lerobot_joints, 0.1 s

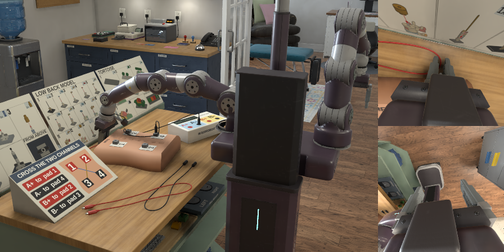R joints 8 1 2 122 0 55 -8, 344 -228 1054, 0 0 -100, 0 -100 0, 94. L joints 90 70 11 38 0 48 0, 61 806 815, 0 23 -97, 100 0 0, 16. Torso joints 665. Base. Camera -1510 -311 1600, 86 37 -35, 40 -92 0
{"right_j1.pos": 8.1, "right_j2.pos": 0.8, "right_j3.pos": 2.4, "right_j4.pos": 121.8, "right_j5.pos": 0.1, "right_j6.pos": 55.1, "right_j7.pos": -8.1, "right_grip.pos": 100, "left_j1.pos": 89.9, "left_j2.pos": 70.3, "left_j3.pos": 10.7, "left_j4.pos": 37.6, "left_j5.pos": -0.1, "left_j6.pos": 48.2, "left_j7.pos": 0.4, "left_grip.pos": 17, "t1.pos": 665.4, "forward.pos": 0.0, "left.pos": 0.0, "turn_left.pos": 0.0}

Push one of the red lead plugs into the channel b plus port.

{"right_j1.pos": 8.0, "right_j2.pos": 0.8, "right_j3.pos": 2.3, "right_j4.pos": 121.8, "right_j5.pos": 0.0, "right_j6.pos": 55.1, "right_j7.pos": -8.0, "right_grip.pos": 100, "left_j1.pos": 89.9, "left_j2.pos": 70.6, "left_j3.pos": 10.5, "left_j4.pos": 37.4, "left_j5.pos": -0.1, "left_j6.pos": 48.4, "left_j7.pos": 0.4, "left_grip.pos": 6, "t1.pos": 665.3, "forward.pos": 0.1, "left.pos": 0.1, "turn_left.pos": 0.0}
